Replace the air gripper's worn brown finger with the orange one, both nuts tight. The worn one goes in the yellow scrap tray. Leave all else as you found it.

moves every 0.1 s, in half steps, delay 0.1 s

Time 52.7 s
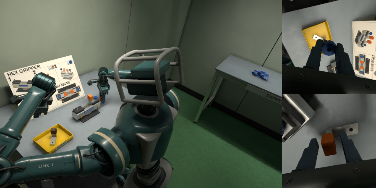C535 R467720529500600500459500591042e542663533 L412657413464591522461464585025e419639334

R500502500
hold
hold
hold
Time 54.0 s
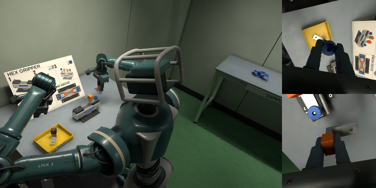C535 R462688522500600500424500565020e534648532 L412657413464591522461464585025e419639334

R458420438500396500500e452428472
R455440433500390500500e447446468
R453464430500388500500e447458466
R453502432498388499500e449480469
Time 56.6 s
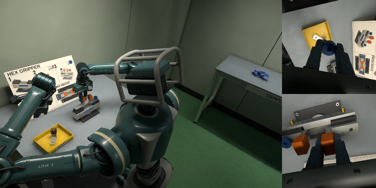C535 R443697494499600501438500422020e513647521 L412657413464591522461464585025e419639334

R500510500
R500510500
R500510500
R500510500
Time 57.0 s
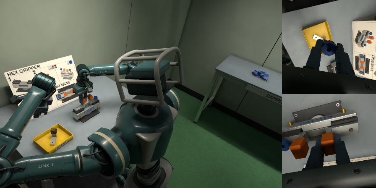C535 R443699494499600501438500422020e513648522 L412657413464591522461464585025e419639334

R500508500
R500506500
hold
hold
R500500500
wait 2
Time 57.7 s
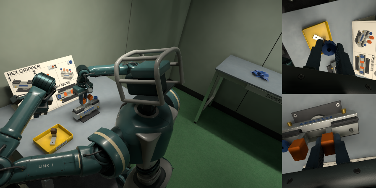C535 R443700494499600501438500422020e513648522 L412657413464591522461464585025e419639334

hold
R500500500500500500518
hold
hold
hold
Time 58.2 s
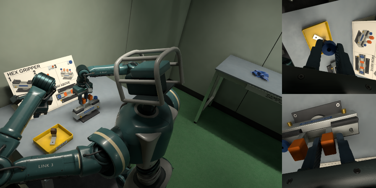C535 R443700494499600501438500422034e513648522 L412657413464591522461464585025e419639334

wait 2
R500496500
R500486500
R504466501500502500500
R509440507500514500500
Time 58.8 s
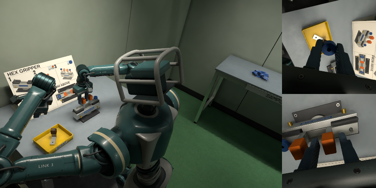C535 R443699494499600501438500422038e513648522 L412657413464591522461464585025e419639334

R517426520500534500500
R528446539500564500500
R540472555500588500500
R547496561498598499500
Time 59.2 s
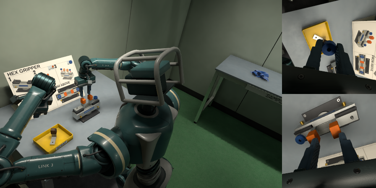C535 R446686498499600501420500440038e517642523 L412656413464591522461464585025e419639334

R546514559498598499500
R541542553498590499500
R535564543501574498500
R520576524501542498500e526524512
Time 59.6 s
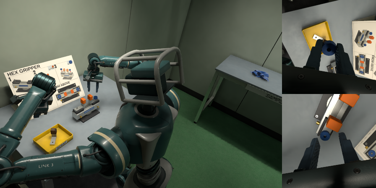C535 R456689510499600500400499505038e528644529 L412656413464591522461464585025e419639334

R506572508
R500554500500502500500
R500532500
R500514500
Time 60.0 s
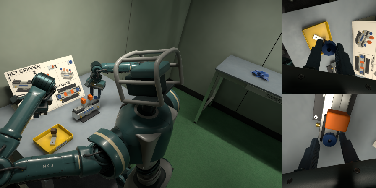C535 R458704513500600500403500523038e531649531 L412657413464591522461464585025e419640334

hold
hold
R500500500500500500479
R499500502500504500500
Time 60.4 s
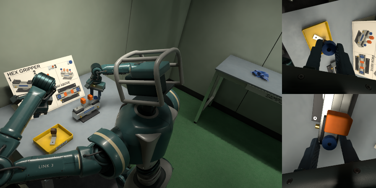C535 R458705513500600500403500523038e531650531 L412656413464591522461464585025e419640334

R499500502500522500500
R499500502501544498500
R501500502501570498500
R502500501502584499500
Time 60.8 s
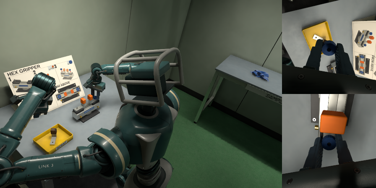C535 R458705513500600500407500538025e531650531 L412657413464591522461464585025e419640334

R500500500502558501500
R500500500500524500500
R500500500
hold
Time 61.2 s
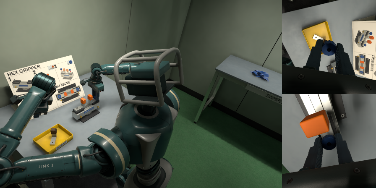C535 R458705513500600500429500571025e531650531 L412657413464591522461464585025e419640334

R500500500500502500510 L501500502
L504506514499496498500
R500496500 L510514530500494494500
R500482500 L519528557499488487500
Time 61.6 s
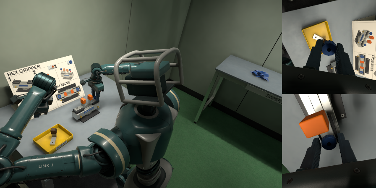C535 R458705513500600500430500571035e531650531 L412657414464591522460464584025e419640336

R500462500 L528538583499484483500
R505434506501510502500 L534546599497480482500
R512418510505524506500 L536548606497480480500e483494612
R530432519509556513500 L538548607497478480500
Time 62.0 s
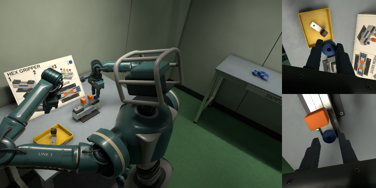C535 R458698514499600501432499573035e532647531 L417664430472595517447470580025e414639353

R546458530510584522500 L537548609497478480500
R554476536509598527500 L537550609495478482500
R554480536508600531500 L537548610495478482500
R553482534503600534500 L536548608495478482500
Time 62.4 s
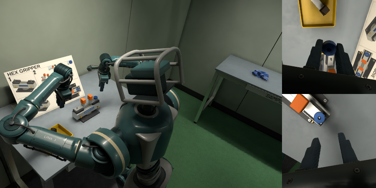C535 R467687519488599511480487597035e545642534 L426675453484598510432482571025e414640377

R551480533500596537500e587500502 L536548606495476482500
R546482530496584536500 L535552604494474484500
R538486526495570532500 L533558597494474486500
R526490518495550524500 L520568566497472489500
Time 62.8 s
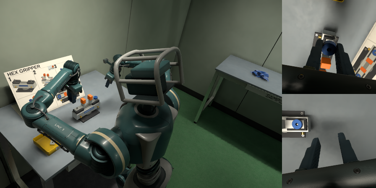C535 R478683526474593524548491587035e563643534 L434685475495600502419495558025e421644401

R516494511498530516500 L510572532500470494500
R507496504498514506500 L500556508501476498500
L498534501500484500500
R500500500500500500500 L499516502
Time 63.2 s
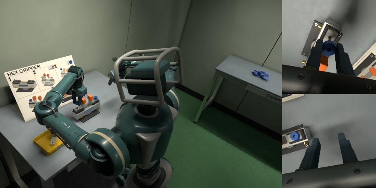C535 R482681529469590529570501572035e570645534 L437699484500600500409500541025e426651409

hold
hold
hold
L498500499
L496504499
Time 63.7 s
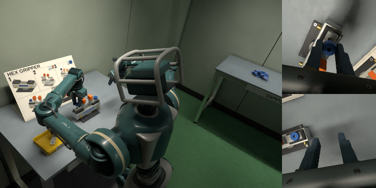C535 R482681529469590529570501572035e570645534 L437701484500600500408500538025e426652410

L497508497502500501500
L499510498
L500510500
L501510502
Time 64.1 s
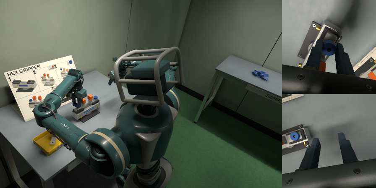C535 R482681529469590529570501572035e570645534 L436703484500600501408500538025e425652409

L502512501
L500512500
L498510499
L500508500
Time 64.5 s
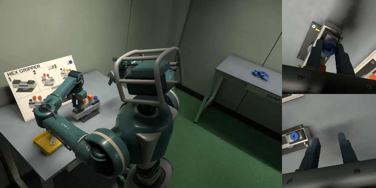C535 R482681529469590529570501572035e570645534 L437705484500600501408500538025e425654409

L500508500
L498504499
hold
hold
L498504499500528500500
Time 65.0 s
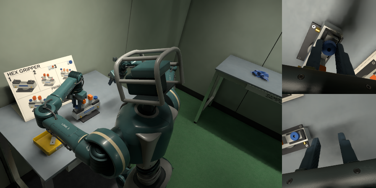C535 R482681529469590529570501572035e570645534 L437706484500600501408500538025e425654409

L498504499500558500500
L498504499500588500500
L498504499501606502500
L498504499501618502500
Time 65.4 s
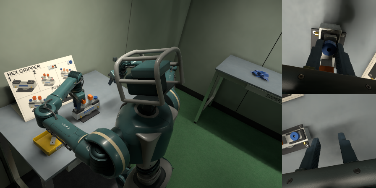C535 R482681529469590529570501572035e570645534 L437706484501600500435500576025e425654409

L498504499501620502500
L498504499501620502500
L498504499502618501500
L498504499502620501500
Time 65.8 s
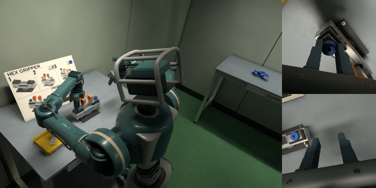C535 R482681529469590529570501572035e570645534 L437706484501600500515500599025e425654409

L498504499502620501500
L498504499502620501500
L498504499502620501500
L498504499502620501500
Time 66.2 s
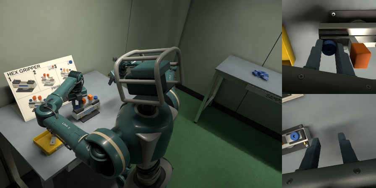C535 R482681529469590529570501572035e570645534 L437706484500600499585500553025e426653410

L498504499502620501500
L498504499502620501500
L498504499502620501500
L498504499502620501500
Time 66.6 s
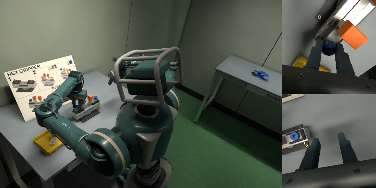C535 R482681529469590529570501572035e570645534 L437706484500600499595500470025e426653410

L498504499502620501500
L498504499501620502500
L498504499501620502500
L498504499501620502500
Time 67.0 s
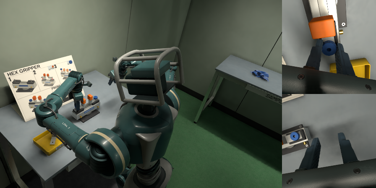C535 R482681529469590529570501572035e570645534 L437706484500600500540500408025e425653409

L498504499502620501500
L498504499502620501500
L498504499502620501500
L498504499502620501500
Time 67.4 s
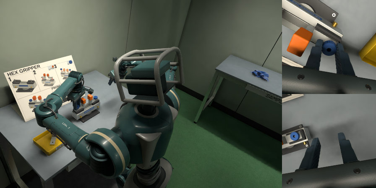C535 R482681529469590529570501572035e570645534 L437706484500600500457500410025e425653409

L498504499502620501500
L498504499502620501500
L498504499502612501500
L498504499502572501500
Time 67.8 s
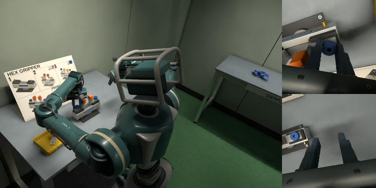C535 R482681529469590529570501572035e570645534 L437706484500600500403500474025e425653409

hold
hold
hold
L500500500
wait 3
L498502499500474500510
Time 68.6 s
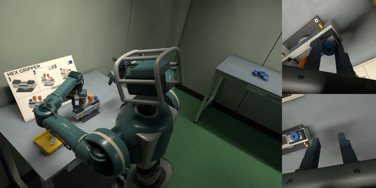C535 R482681529469590529570501572035e570645534 L437706484500600501400500495025e425653409

L498502499500442500506
L498502499498410499500
L500500500498390499500
L500500500498382499500
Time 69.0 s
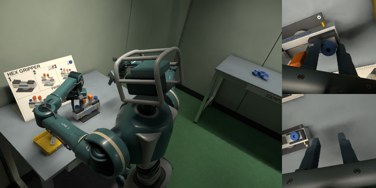C535 R482681529469590529570501572035e570645534 L436706484500600501409500459031e425653409

L500500500500378500500
L500500500500378500500
L500498500499378498500
L500498500499378498500
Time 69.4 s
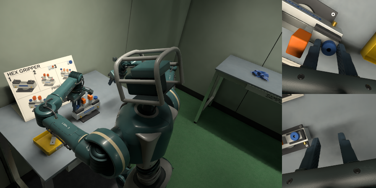C535 R482681529469590529570501572035e570645534 L436706484499600500473500404031e425653409

L500500500498378499500
L500500500500378500500
L500500500500378500500
L501500498501378498500
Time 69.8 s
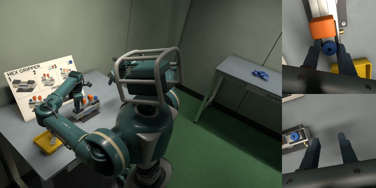C535 R482681529469590529570501572035e570645534 L436706484499600500566500425031e425653409

L501500498499378498500
L500500500498378499500
L501498502498378499500
L500498500500378500500
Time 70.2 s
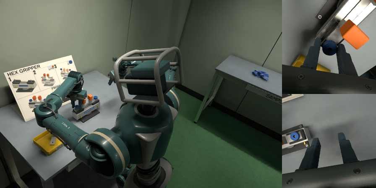C535 R482681529469590529570501572035e570645534 L436706484500600499600500493031e425653409

L500500500500376500500
L500500500499376498500
L500500500499378498500
L500500500498378499500e498506499
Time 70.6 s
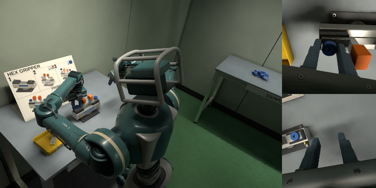C535 R482681529469590529570501572035e570645534 L437706484501600500568500573031e425653409

L500500500498378499500
L502500501498378499500
L500498500500386500500
L500500500500428500500
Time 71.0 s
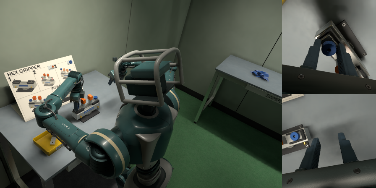C535 R482681529469590529570501572035e570645534 L437706484501600500487500599031e425654409

L498500499500472500500
L500500500
hold
L500500500500506500491
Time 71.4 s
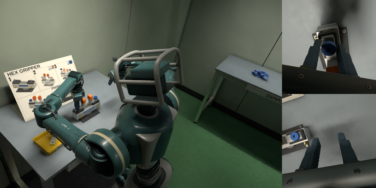C535 R482681529469590529570501572035e570645534 L436706484500600500455500590031e425654409

L501500502500528500500
L501500502500556500500
L501500502500588500500
L501500502501612502495
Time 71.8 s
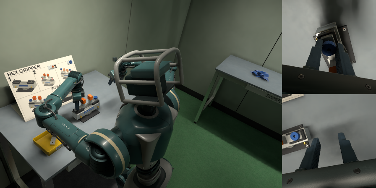C535 R482681529469590529570501572035e570645534 L436706484500600500474500597025e425654409

L502500501502622501500
L502500501502624501500
L502500501502622501500
L502500501502624501500
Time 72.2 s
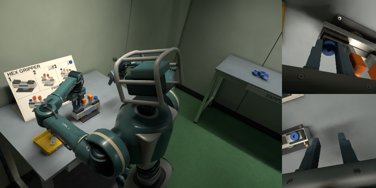C535 R482681529469590529570501572035e570645534 L437706484500600499555501584025e426653410

L502500501502624501500
L500500500502624501500
L500500500502624501500
L500500500502622501500
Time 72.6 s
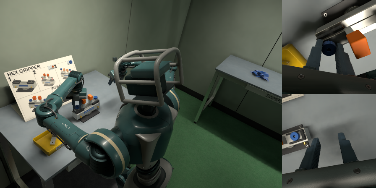C535 R482681529469590529570501572035e570645534 L437706484500600499600500509025e426653410

L500500500502622501500
L500500500502624501500
L500500500502624501500
L498500499501624502500
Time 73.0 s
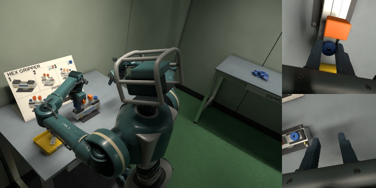C535 R482681529469590529570501572035e570645534 L437706484500600500570500428025e426653410

L498500501501622502500
L498500501502624501500
L498500501502624501500
L498500501504624501500
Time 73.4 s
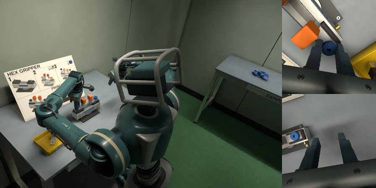C535 R482681529469590529570501572035e570645533 L437706484500600499487499401025e426653410

L499500502504624501500
L499500502504624501500
L499500504502622501500
L499500504502614501500
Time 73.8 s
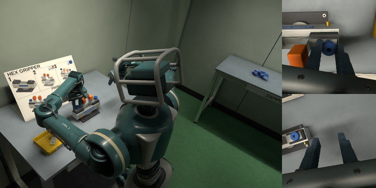C535 R482681529469590529570501572035e570645534 L437706484500600500414500448025e425653409

L499500504502574501500
hold
hold
L499500504502500501500
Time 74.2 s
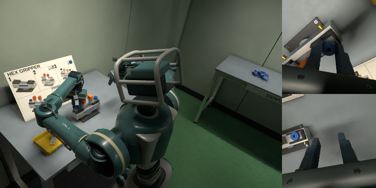C535 R482681529469590529570501572035e570645533 L437706484500600500400500501025e425653409

hold
L500500500500500500500
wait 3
L499500502502472501510
L499500504500440500506
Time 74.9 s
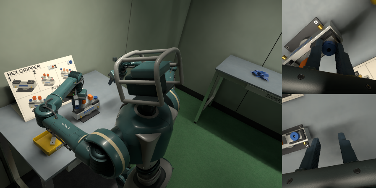C535 R482681529469590529570501572035e570645534 L437706484500600500400500500025e425653409

L499500504500414500500
L502500501500398500500
L501500498500388500500
L500500500499386498500
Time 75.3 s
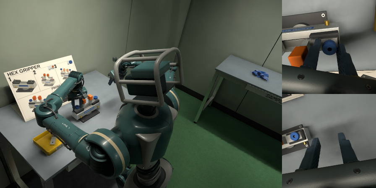C535 R482681529469590529570501572035e570645534 L437706484500600500421500439031e425653409

L500500500499386498500
L500500500499386498500
L500500500500386500500
L500500500500386500500
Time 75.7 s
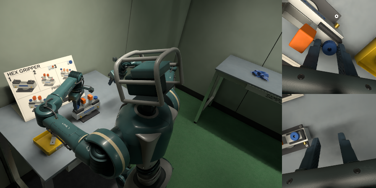C535 R482681529469590529570501572035e570645534 L437706484500600500491500400031e425653409

L500500500498388499500
L500500500499388498500
L500500500501388498500
L500500500500386500500
